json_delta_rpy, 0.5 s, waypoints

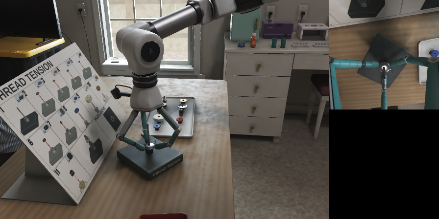R 569 -43 22, 0 0 -100, -48 -88 0, 32, tips 0 -22 166, 20 11 167, -19 11 167. Base. Camera 300 582 494, 30 -84 -45, -95 -32 -3

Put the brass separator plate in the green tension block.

{"arm": {"position": {"x": 0.5, "y": -0.1, "z": 13.0}, "grip": 0.22, "thumb": {"thumb_x": 0.0, "thumb_y": -3.1, "thumb_z": 1.1}, "index": {"index_x": 3.1, "index_y": 1.6, "index_z": -0.1}, "middle": {"middle_x": -2.9, "middle_y": 2.0, "middle_z": -0.1}}, "base": {"forward": 0.1, "left": 0.0, "turn_left": 0.0}}
